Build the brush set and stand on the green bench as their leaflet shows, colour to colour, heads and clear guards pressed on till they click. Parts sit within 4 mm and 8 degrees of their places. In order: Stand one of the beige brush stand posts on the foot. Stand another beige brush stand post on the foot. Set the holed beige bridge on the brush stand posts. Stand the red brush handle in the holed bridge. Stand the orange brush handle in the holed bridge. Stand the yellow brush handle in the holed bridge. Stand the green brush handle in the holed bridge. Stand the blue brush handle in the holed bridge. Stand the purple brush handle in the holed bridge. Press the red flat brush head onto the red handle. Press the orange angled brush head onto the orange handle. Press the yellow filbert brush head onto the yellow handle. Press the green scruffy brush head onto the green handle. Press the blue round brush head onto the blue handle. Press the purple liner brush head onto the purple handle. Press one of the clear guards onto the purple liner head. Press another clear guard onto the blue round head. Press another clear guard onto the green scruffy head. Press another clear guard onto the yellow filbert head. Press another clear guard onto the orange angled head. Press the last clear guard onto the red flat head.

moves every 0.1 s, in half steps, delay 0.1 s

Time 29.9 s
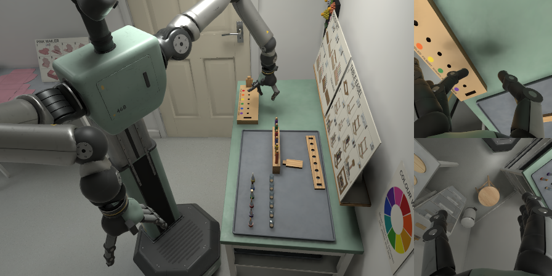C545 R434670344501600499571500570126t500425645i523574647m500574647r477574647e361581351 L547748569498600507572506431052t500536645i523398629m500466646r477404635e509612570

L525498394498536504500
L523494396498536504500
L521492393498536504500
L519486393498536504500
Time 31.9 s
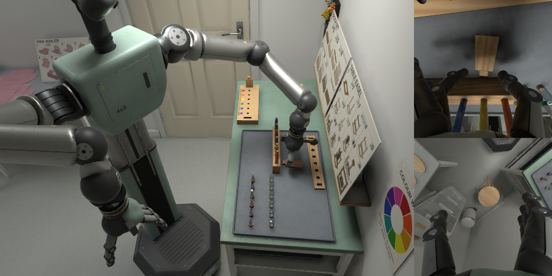C545 R434670343501600500571500570126t500425645i523574647m500574647r477574647e361581351 L558764480491600504474502404052t500536645i523398629m500466646r477404635e528660532

hold
L496508500t500498500m500501500r500493494
L496520498m500503500
L494526499t500495499i500503502m500508499r500496497
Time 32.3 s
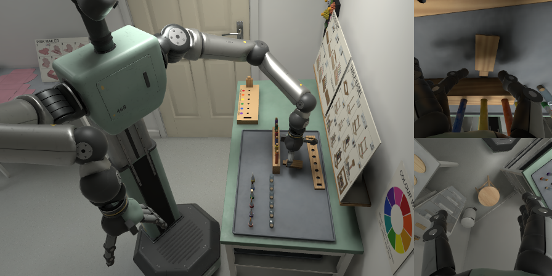C545 R434670344501600500571500570126t500425645i523574647m500574647r477574647e361581351 L558765480491600504474502403051t500536645i523398629m500467646r477401633e528661532

L494526501t500499500i500499500m500500501r500497497
L496520502t500499500m500499500
L498512502
L498506502m500499500
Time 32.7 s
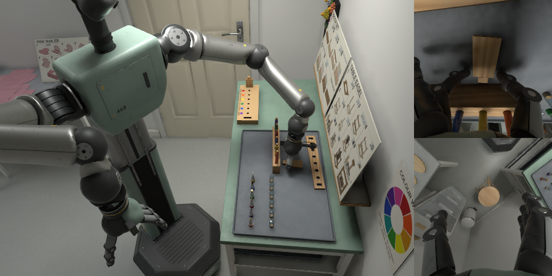C545 R434670344501600500571500570126t500425645i523574647m500574647r477574647e361581351 L558771480491600504474502403047t500534645i523398629m500469647r477398629e527663530

hold
hold
L498502502t500501501
Lt500499501m500502500
Lt500496501m500505500
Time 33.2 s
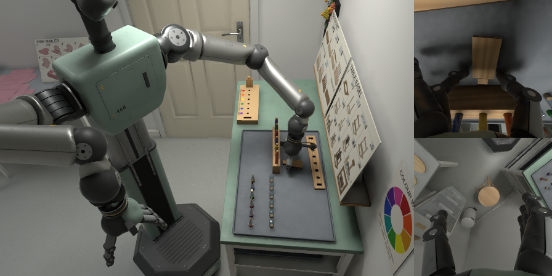C545 R434670343501600500571500570126t500425645i523574647m500574647r477574647e361581351 L557771480492600503474501403047t500533644i523398629m500468647r477397629e527663530

Lt500496500
Lt500495500m500505500
Lt500495500m500505500
Lt500495500m500505500
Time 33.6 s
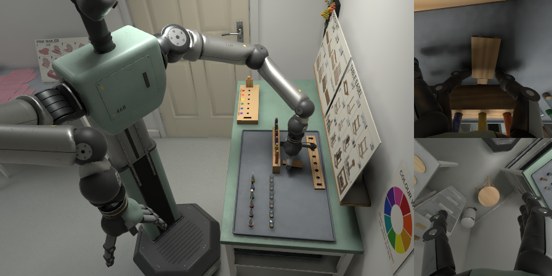C545 R434670343501600500571500570126t500425645i523574647m500574647r477574647e361581351 L557771480492600503474501404040t500531645i523398629m500474647r477397629e527663530

Lt500495500m500505500
Lt500497499i500501501m500504499r500501501
Lt500494498i500504504m500508497r500504504
Lt500490498i500506505m500513496r500506505
Lt500490498i500506505r500506505
